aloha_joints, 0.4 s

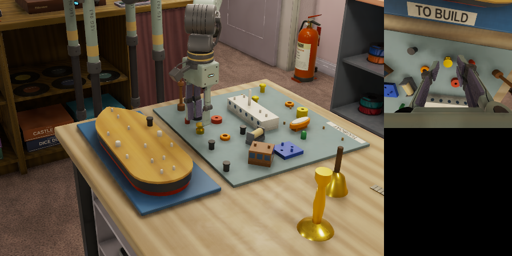R joints -15 101 103 58 74 85 45, 872 -149 60, 0 0 -100, -100 -7 0, 39. Torso joints 582. Base. Camera 1794 -745 587, -76 47 -46, 53 85 0
[-0.268, 1.767, 1.791, 1.011, 1.285, 1.492, 0.791, 0.33, 0.582, 0.000, 0.000, 0.000]

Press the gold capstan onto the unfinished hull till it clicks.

[-0.270, 1.737, 1.806, 1.017, 1.303, 1.461, 0.789, 0.33, 0.582, 0.000, 0.000, 0.000]
